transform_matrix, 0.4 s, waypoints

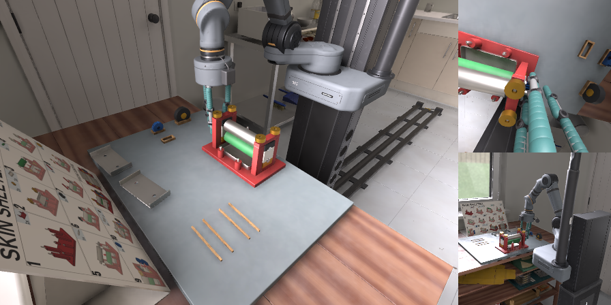R 501 -48 74, 0 7 -100, 88 -48 -3, 39. Base. Camera 914 474 467, -54 -60 -60, -76 65 3
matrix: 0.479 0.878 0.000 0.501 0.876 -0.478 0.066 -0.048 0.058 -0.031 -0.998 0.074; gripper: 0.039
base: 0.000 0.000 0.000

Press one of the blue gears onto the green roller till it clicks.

matrix: 0.479 0.878 0.000 0.501 0.876 -0.478 0.067 -0.042 0.058 -0.032 -0.998 0.074; gripper: 0.029
